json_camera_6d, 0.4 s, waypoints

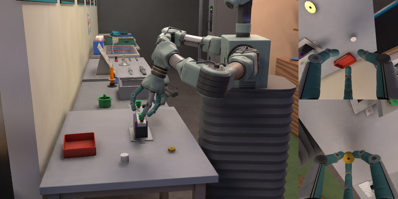R 57 12 1745, 0 98 20, -66 -15 74, 24, tips 0 -20 147, 19 10 146, -16 10 145. L -25 46 1296, -38 91 16, 12 23 -97, 54, tips 0 35 147, 30 -17 146, -30 -17 146. Base. Camera 579, -1 -96 -27
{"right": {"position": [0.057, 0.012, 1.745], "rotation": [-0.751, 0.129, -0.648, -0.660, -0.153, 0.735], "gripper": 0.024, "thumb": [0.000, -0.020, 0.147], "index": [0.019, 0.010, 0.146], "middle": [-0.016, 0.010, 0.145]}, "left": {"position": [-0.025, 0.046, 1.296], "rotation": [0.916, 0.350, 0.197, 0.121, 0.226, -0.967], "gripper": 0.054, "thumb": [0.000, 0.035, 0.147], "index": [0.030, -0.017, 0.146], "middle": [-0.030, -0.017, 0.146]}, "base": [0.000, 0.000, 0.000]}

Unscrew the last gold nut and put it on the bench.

{"right": {"position": [0.060, 0.084, 1.768], "rotation": [-0.761, 0.126, -0.637, -0.649, -0.161, 0.744], "gripper": 0.009, "thumb": [0.001, -0.009, 0.142], "index": [0.003, 0.000, 0.138], "middle": [-0.005, 0.004, 0.140]}, "left": {"position": [-0.025, 0.046, 1.296], "rotation": [0.916, 0.350, 0.197, 0.121, 0.226, -0.967], "gripper": 0.054, "thumb": [0.000, 0.035, 0.147], "index": [0.030, -0.017, 0.146], "middle": [-0.030, -0.018, 0.146]}, "base": [0.000, 0.000, 0.000]}
